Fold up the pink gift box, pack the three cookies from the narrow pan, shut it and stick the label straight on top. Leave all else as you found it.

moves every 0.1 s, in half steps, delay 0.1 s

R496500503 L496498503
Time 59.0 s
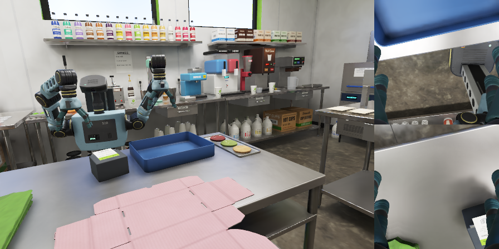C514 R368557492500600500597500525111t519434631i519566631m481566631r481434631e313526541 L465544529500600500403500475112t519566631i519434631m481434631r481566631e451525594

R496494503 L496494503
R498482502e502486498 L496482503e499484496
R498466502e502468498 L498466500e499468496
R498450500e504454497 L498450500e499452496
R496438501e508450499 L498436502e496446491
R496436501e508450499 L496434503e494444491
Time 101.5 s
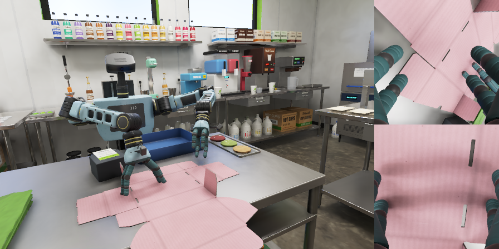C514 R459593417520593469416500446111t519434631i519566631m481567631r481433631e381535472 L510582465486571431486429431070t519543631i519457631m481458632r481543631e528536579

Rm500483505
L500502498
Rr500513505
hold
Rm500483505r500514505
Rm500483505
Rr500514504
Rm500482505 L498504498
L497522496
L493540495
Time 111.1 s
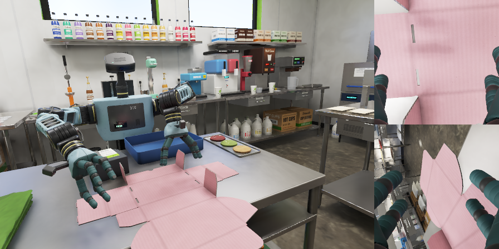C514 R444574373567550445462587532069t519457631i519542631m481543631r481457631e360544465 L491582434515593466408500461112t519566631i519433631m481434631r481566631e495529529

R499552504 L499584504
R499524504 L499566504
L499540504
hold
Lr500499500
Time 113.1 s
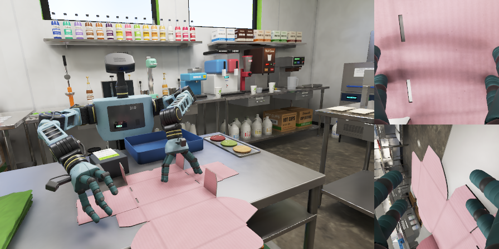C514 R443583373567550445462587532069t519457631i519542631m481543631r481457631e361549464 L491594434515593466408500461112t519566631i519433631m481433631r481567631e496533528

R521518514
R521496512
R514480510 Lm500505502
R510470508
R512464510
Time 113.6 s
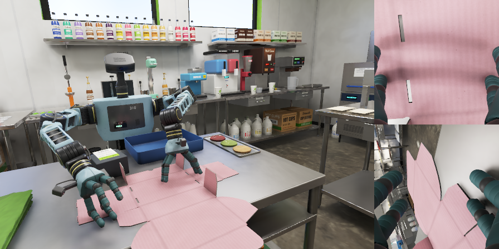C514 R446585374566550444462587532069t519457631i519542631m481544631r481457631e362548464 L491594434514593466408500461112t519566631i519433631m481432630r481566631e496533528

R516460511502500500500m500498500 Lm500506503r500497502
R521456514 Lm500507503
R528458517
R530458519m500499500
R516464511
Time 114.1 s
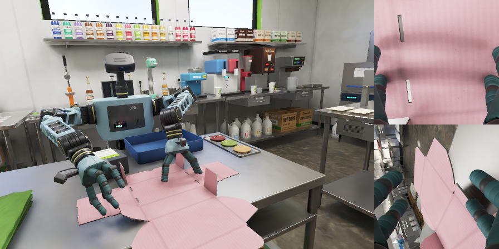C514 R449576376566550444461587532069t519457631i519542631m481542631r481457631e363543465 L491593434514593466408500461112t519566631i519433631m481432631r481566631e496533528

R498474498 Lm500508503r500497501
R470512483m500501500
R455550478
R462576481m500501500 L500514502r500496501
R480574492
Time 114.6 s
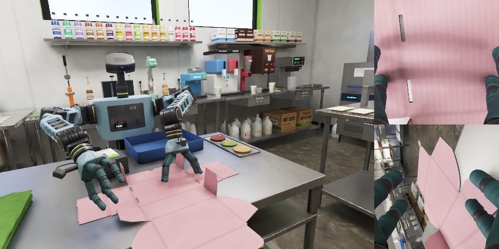C514 R445578374566550444462587532069t519457631i519542631m481542631r481457631e361546465 L491594434515593466408500460112t519566631i519433631m481433631r481567631e496533528

R514550508e513518502 Lm500508502
R539522521
R546486526 Lr500495502
R537462524
R535446522 Lm500509503
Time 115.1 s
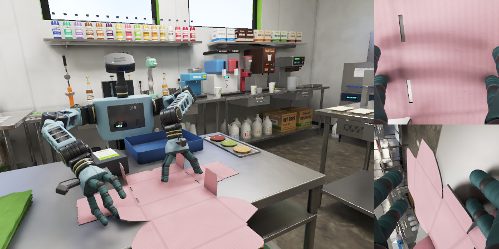C514 R449584376566550444462587532069t519457631i519542631m481543631r481457631e364545465 L491594434515593466408500460112t519566631i519433631m481433630r481567630e496533528

R541446525
R550456529 Lr500494502
R557466532 Lm500509504
R561482533
R562496535 Lr500494503
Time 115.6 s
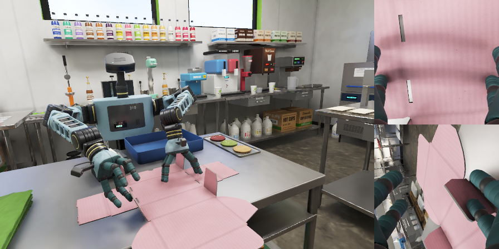C514 R459575381566550444462587532069t519457631i519542631m481544631r481457631e370539467 L491594434515593466408500460112t519566631i519433631m481433630r481567630e496533528

R559512534 Lm500510504
R555524532m500498500
R546536528
R537542522 Lm500510503r500493502
R527542515m500499500
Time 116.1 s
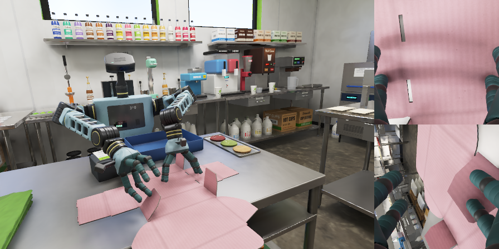C514 R470578387566550444462587532069t519457631i519542631m481543631r481457631e378540469 L491593434515593466408500460112t519566631i519433631m481433631r481567631e496533528

R514534510
R487492496
R457448480m500501500 Lm500511504
R426436463
R408452456 Lr500492503
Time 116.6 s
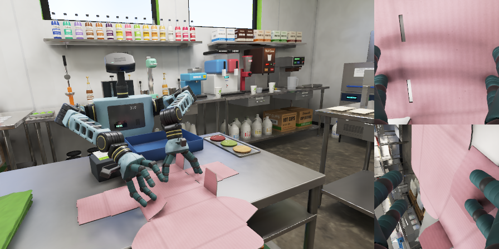C514 R469578386566550444462587532069t519457631i519542631m481542631r481457631e375539468 L491594434515593466408500460112t519566631i519433631m481433631r481567631e496533528

R395474463
R387488474498500498500m500501500
R384496487497500496500 Lr500492503
R381502496497500494500e388488501
R380504502497500494500 Lr500491503
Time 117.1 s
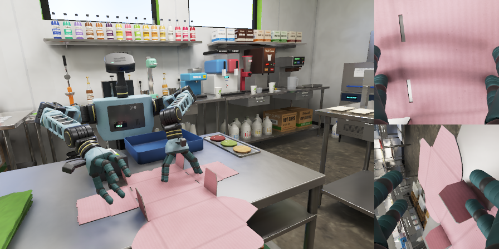C514 R446573380567548443463588531069t519457631i519542631m481543631r481457631e353537466 L491594434515593466408500460112t519566631i519433631m481433631r481567631e496533528

R379506505497500496500
R381508506497498496500 Lm500512503
R383510508497498496500
R389524517
R403536526498500498500 Lm500512504
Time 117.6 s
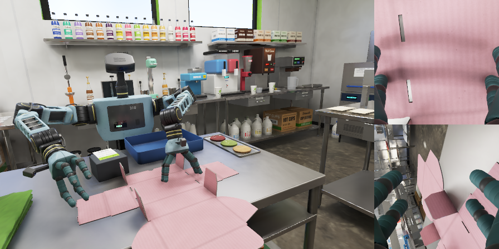C514 R420574381569544442466590529069t519457631i519542631m481543631r481457631e330540470 L491594434515593466408500461112t519566631i519433631m481433630r481567631e496533528

R435532522
R468520514 Lm500513505r500491504
Lr500491504
hold
hold
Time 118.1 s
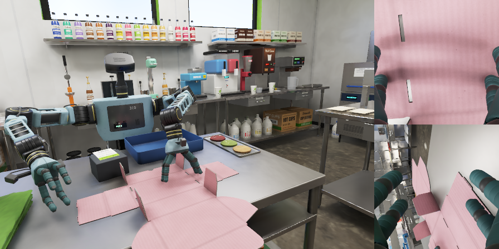C514 R409579384569544442467590528069t519457631i519542631m481543631r481457631e322542473 L491593434515593466408500461112t519566631i519433631m481433631r481567631e496533528

Lm500513504
Lr500490503
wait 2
R504500499 Lm500514504
hold
Lr500490503
hold
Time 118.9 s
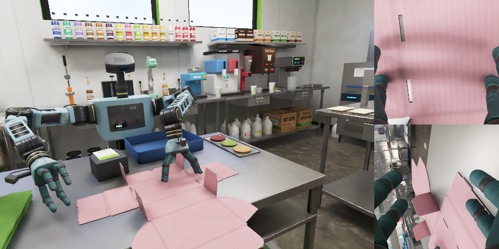C514 R409579384569544442467590528069t519457631i519542631m481543631r481457631e323542473 L491594434515593466408500461112t519566631i519433631m481433631r481567631e496533528

hold
R509520502t500492500i500508500m500508500r500492500 Lr500489503
R517538503
R528536509
R533518514
R527494513 Lm500515505
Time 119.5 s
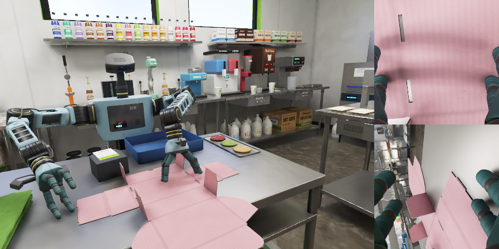C514 R413585385569544442467590528084t519449631i519550631m481550631r481450631e325542472 L491594434515593466408500461112t519566631i519433631m481433631r481566631e496533528

R516478509 Lr500489504
R512468508
R514464510502498500500
R518460511 Lm500516505
R521460514m500498501
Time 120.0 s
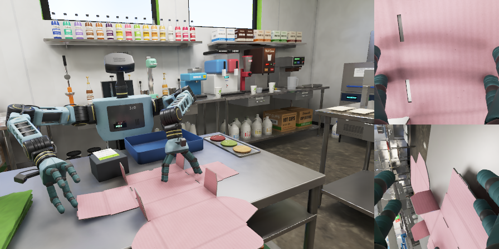C514 R414579385569544442465590527084t519449631i519550631m481552631r481450631e326539472 L491593434514593466408500461112t519566631i519433631m481433631r481565631e497533528

R527458515 Lr500491503
R532460518m500498501
R538464519m500498500e512482500
R536468520m500499500e508494499 Lr500492503
R505480513m500501500e487508505
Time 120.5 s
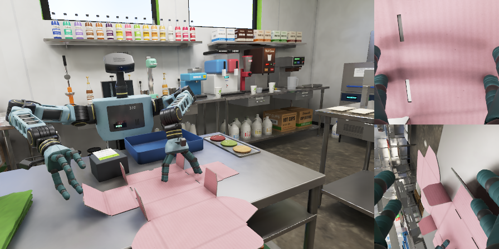C514 R419570389569544443465590527084t519449631i519550631m481547631r481450631e327534473 L491593434514593466408500461112t519566631i519433631m481434631r481565631e496533528

R467496506 Lm500516504
R434526504m500503500
R422558509
R438578516
R461582520
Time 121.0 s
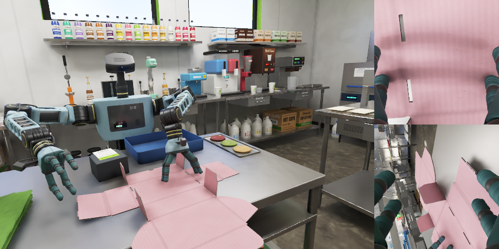C514 R408577391569544443466590528084t519449631i519550631m481550631r481450631e318541476 L491593435515593466408500461112t519566631i519433631m481435631r481566631e496533528

R498560523 Lm500514504
R530534527e507504495
R560512538e520504486
R580504544e527514481
R582498546
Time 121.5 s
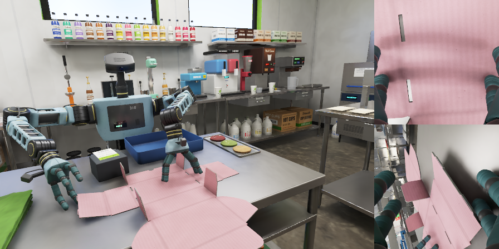C514 R414585397569544443466590528084t519449631i519550631m481550631r481450631e318543475 L491593435515593466408500461112t519566631i519433631m481435631r481566631e496533528

R574494539
R552486529
R534478518 Lm500513505
R520468510
R518462509m500499500
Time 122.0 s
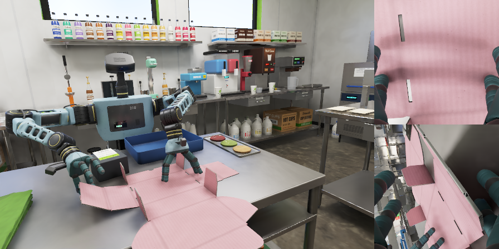C514 R425581402569544442466590528084t519449631i519550631m481552631r481450631e322544473 L491593434515593466408500461112t519566631i519433631m481434631r481566631e496533528

R518454509
R523448512m500498500 Lm500514504
R527444515
R534442518e516472497
R539446521m500497500e525472493
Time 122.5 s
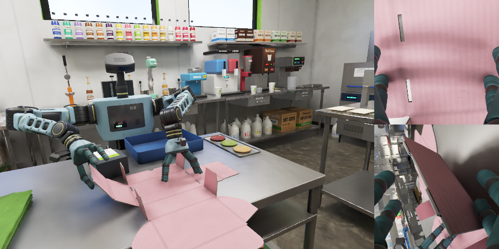C514 R429571405569544443466590528084t519449631i519550631m481552631r481450631e324540473 L491593434515593466408500461112t519566631i519433631m481434631r481566631e496533528

R545450524e529472492
R552460527m500496500
R552464527 Lr500492502
R516462507
R473456485 Lm500513503
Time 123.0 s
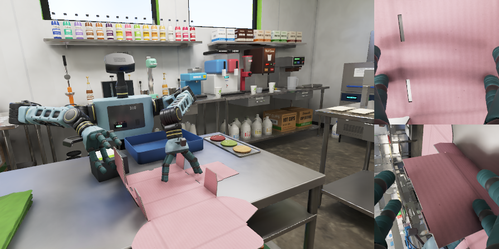C514 R438561410569544443466590528084t519449631i519550631m481550631r481450631e330536471 L491593434515593466408500461112t519566631i519433631m481434631r481566631e496533528

R437456467m500498501
R423458460 Lr500492503
R420458456
R425462457e467500518 Lm500513504
R447474469m500501500
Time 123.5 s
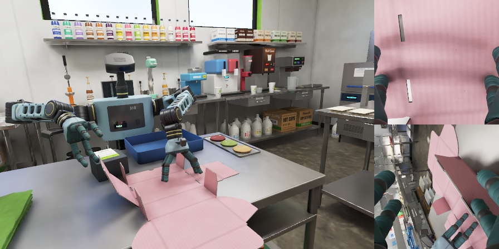C514 R423552402569544443466590528084t519449631i519550631m481549631r481450631e322536475 L491593434515593466408500461112t519566631i519433631m481434631r481566631e496533528

R473486485
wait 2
Rm500501500
hold
R511502504497496507500t500489500i500512500m500512500r500488500 L502490502t500488500i500512500m500516501r500485501
R526506509495486517500t500488501i500516500m500516500r500484500 L505448503m500514500r500487500
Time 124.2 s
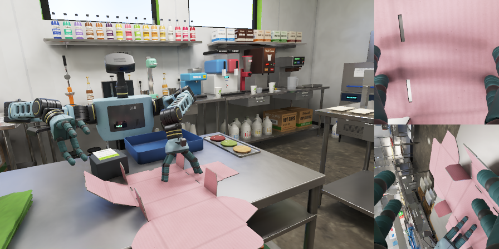C514 R419551400569544443466590528086t519449631i519551631m481551631r481449631e320535476 L491593435515593466408500461112t519566631i519434631m481434631r481566631e496533528

R542510517493478528500t500490501 L507406505t500489500i500511500r500488500
R547510522492474534500t500494499 L510378510t500498500i500503500m500502500r500498500
R548508526491472536500t500497500 L520386519494496503500t500488501i500517501m500516501r500484501
R547510524491472536500 L537412526490490510500t500497500i500504500m500505500r500496500
R549512521490472534500t500499500 L555440532483482519500t500488501i500518501m500519500r500482500
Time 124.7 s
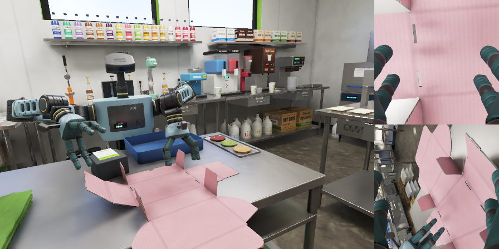C514 R427553403567556451444581516111t519434631i519566631m481566631r481434631e329532472 L493574436514592464408499460080t519548632i519452632m481454632r481547632e498525533

R551512521490474534500 L568464538478476524500t500503499i500496499m500494499r500505499
R551512521490474534500 L577476542477472527500
R551510521491472536500 L578482544475472527500e569502575
R549512521491472536500 L580482544475472527500e563506576
R551512521491472536500 L578484544475472527500
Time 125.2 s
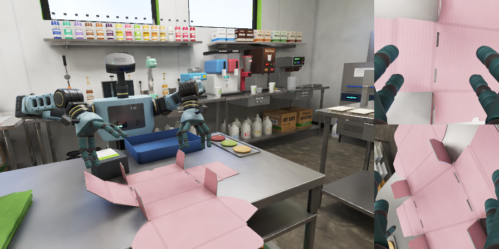C514 R438556407560570460423564497111t519434631i519566631m481566631r481434631e343529469 L508567443506587451419475446083t519550631i519451631m481451631r481549631e513524548

R553516523490474534500 L575488541477472529500
R555518522486474533500 L570490538477472529500
R555522524484476534500 L563496531477472527500
R558524526482476534500 L553502525475472527500
R560526525482476534500 L548506517475472527500
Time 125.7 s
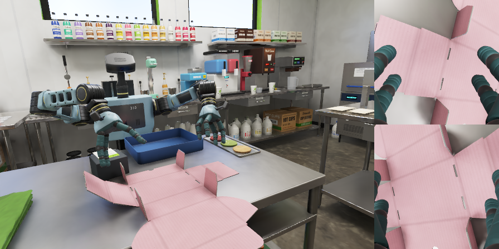C514 R450561411547581464412541476111t519434631i519566631m481566631r481434631e359526469 L523565450500578437440450438084t519550631i519450631m481450631r481550631e523529563

R560526525482474534500 L543508514475472527500
R560526525482474534500 L543510514475472527500
R560526525482474532500 L541510515475472527500
R560528525480476532500 L541508515475472527500
R558528526480476532500 L541508515477472527500
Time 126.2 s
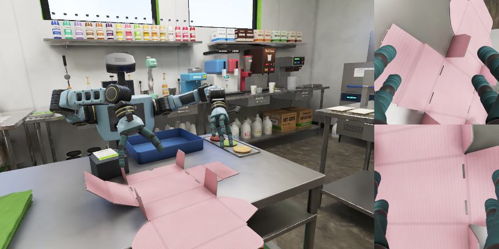C514 R463567416533586461412514455111t519434631i519566631m481566631r481434631e378527473 L533567453500564423465428440084t519550631i519450631m481450631r481550631e527535573

R547522522483480528500 L541510513477472527500
R527512515 L541510513475472527500e507516527
L539508513475472527500
L539506513475472527500
L530506511480476522500
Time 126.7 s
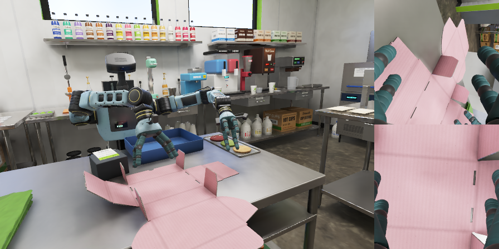C514 R471570419524587456416496446111t519434631i519566631m481566631r481434631e388529477 L543568455505550413494414450084t519550631i519450631m481450631r481550631e529538580

R496498501500500500500 L518504507
L507502505495494505500
L498498502
hold
hold
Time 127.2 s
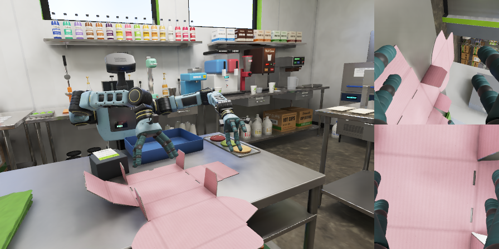C514 R471570419524587457416496446111t519434631i519566631m481566631r481434631e388529477 L547569456509544411505410456084t519550631i519450631m481450631r481550631e529539581

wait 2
R492498501 L496498499
L494498499
R492498501
R494500503
hold
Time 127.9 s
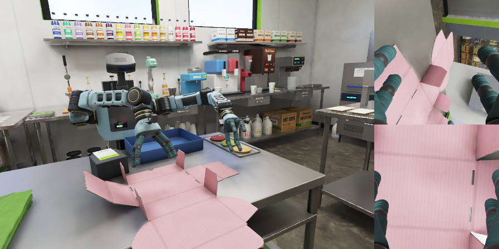C514 R470570419524587456416496446111t519434631i519566631m481566631r481434631e388529477 L546569456509544411505410456084t519550631i519450631m481450631r481550631e529539581

hold
hold
R496538501502500502500 L496536501
R498576500504500501500 L496568501
R498604500505500503500 L496568501
R498606500505500503500
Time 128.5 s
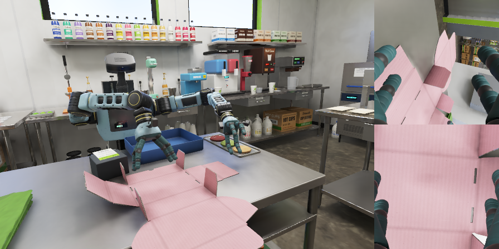C514 R470578419524588458416496446111t519434631i519566631m481566631r481434631e388533475 L546576456509544411505410456084t519550631i519450631m481450631r481550631e529541580

R496592503505500503500 L496512503
R496574503504500501500
R496546503
hold
hold
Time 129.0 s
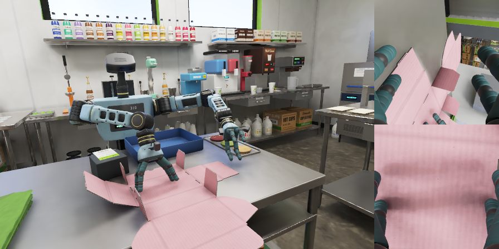C514 R470593419523589461416498446111t519434631i519566631m481566631r481431630e388539474 L546579456509544411504410456084t519550631i519450631m481450631r481550631e529542580

Rr500504502
hold
Rr500505502
Rm500499500
Rr500505502
Rr500506502 L502500500
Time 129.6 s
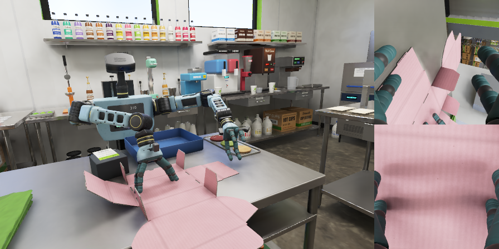C514 R470593419524589462416500446111t519434631i519566631m481567631r481432630e388539474 L546579456509544411504410456084t519550631i519450631m481450631r481550631e529542580

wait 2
Rm500498501r500507503
hold
Rm500497501r500507503 L498500498
Rr500508503
L496512499
Rm500497501 L493532497
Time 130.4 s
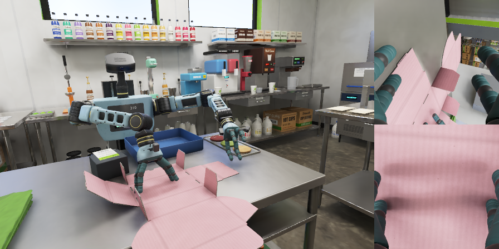C514 R470593419524589462416500446111t519434631i519566631m481567631r481432630e388539474 L547579456509544411505410456084t519550631i519450631m481450631r481550631e529542580

Rm500496501r500509504 L486540492e501516486
L475528484
L471506485
Rr500510504 L477486488
Rm500496502 L487474494
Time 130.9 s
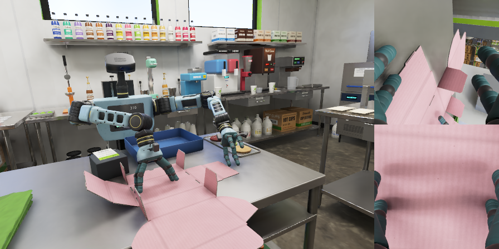C514 R470593419524589462416500446111t519434631i519566631m481566630r481432631e388539474 L543584454509544411504410456084t519550631i519450631m481449631r481550631e529544578

L487466494
Rr500509503 L482462493
Rm500498501 L480458490
L475458486m500501500
Rm500498501 L471458485
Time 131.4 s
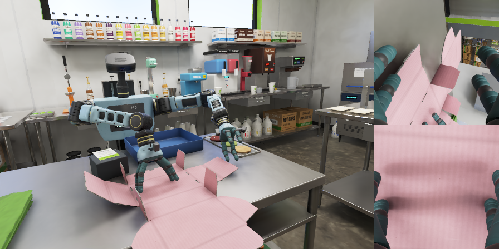C514 R470593419524589462416500446111t519434631i519566631m481565631r481434631e388539474 L542577453510544411503410456084t519550631i519450631m481449631r481550631e529541578

L466460482
L461464479e495482485
L474472493m500498500e497486494
L499486518m500497500e502498520
L525510548m500497500e506512552
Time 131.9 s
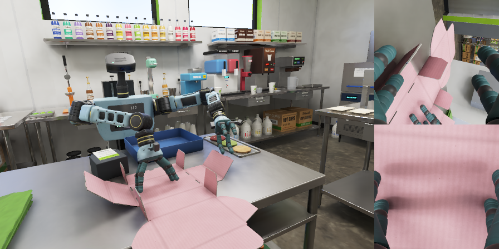C514 R470593419524589462416500446111t519434631i519566631m481565631r481433631e388539474 L536569451509544411504410456084t519550631i519450631m481451631r481550631e529539577

Rm500499501r500510503 L537542568
L531568565
Rm500500501 L516584550
Rm500499500r500510503 L493574528500500500500
Rm500500499r500510503 L472548503
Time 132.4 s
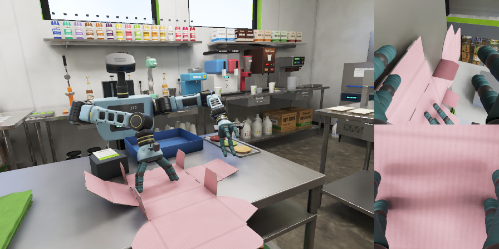C514 R470593419524589462416499446111t519434631i519566631m481566632r481434631e388539474 L542580463509544410505410457084t519550631i519450631m481449631r481550631e530545588

L450522481
L428506463
L419500456
Rr500511504 L419496456
L434490466e498498458
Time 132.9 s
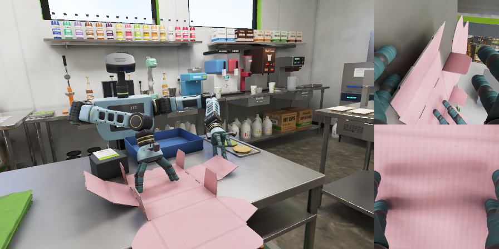C514 R470593419524589462416500446111t519434631i519566631m481566631r481433630e388539474 L530585458509544411504410456084t519550631i519450631m481449631r481550631e530547582

L455482478m500501500e497488474
Re512500508 L473472487e499486484
L482466491e498488490
L484456491e498486490
Rr500511504 L482450489e496476491
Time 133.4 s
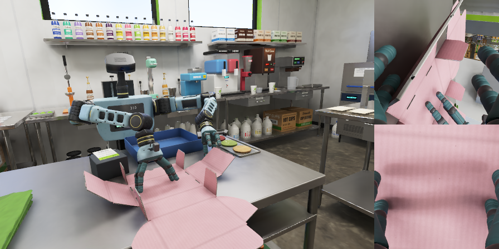C514 R470593419524589462416500446111t519434631i519566631m481566631r481434631e388538474 L522580454509544410504410457084t519550631i519450631m481449631r481550631e530545578

Rm500500501 L477446488e495478487
L471442485m500502501e495478483
L464444480e494478479
L457448478m500503501e491472471
Rr500511504 L450454473m500504500e489476463
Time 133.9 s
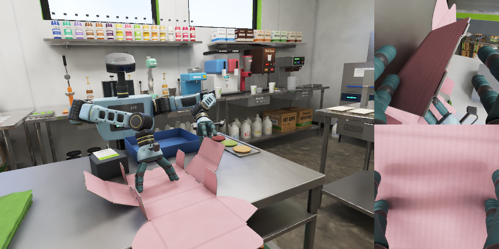C514 R470593419524589462416500446111t519434631i519566631m481566632r481434631e388538474 L516568451509544410504410457084t519550631i519450631m481447631r481550631e528540574

L443462470m500504500e488480459
L468462482m500504500e492482477
L518454509
Rm500500499r500512504 L566448534
L591446550
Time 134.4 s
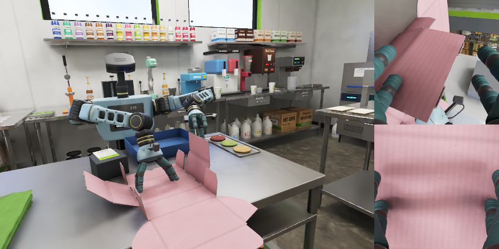C514 R470593419524589462416500446111t519434631i519566631m481566632r481433631e388538474 L512559449509544411504410456084t519550631i519450631m481450631r481550631e527536573

L584456547504502497500
L556470538509508492500
L521486525515516485500m500499500
L488500512520522478500
L469508506524524475500m500498500
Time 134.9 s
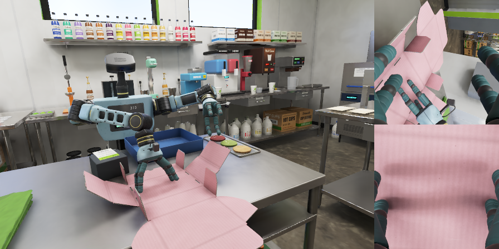C514 R470593419524589462416500446111t519434631i519566631m481566631r481434631e388538474 L525552458507548413497413452084t519550631i519450631m481451631r481550631e528536580

L460514502525526473500
L456514502527526472500e491474473
L456514502528526474500
Rr500513505 L455514500528526474500
L457516500528526474500
